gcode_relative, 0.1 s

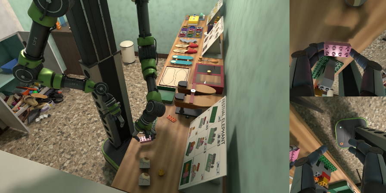R 191 -179 93, 0 0 -100, -100 0 0, 54, tips 0 -36 145, 12 35 146, -12 35 147. L 372 -139 49, 0 0 -100, -60 -80 0, 57, tips 0 36 145, 12 -38 146, -12 -38 147. Base. Camera 803 -517 869, -54 52 -66, 74 67 -8

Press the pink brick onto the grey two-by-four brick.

T1 G91 G1 X0.0 Y0.0 Z0.0 A0.0 B0.0 C0.0 S53.6
T2 G91 G1 X-6.0 Y10.3 Z18.0 A0.0 B-0.1 C-3.0 S42.5
T2 M100 (index) 0.0 0.9 0.0
T2 M100 (middle) 0.0 0.9 0.0
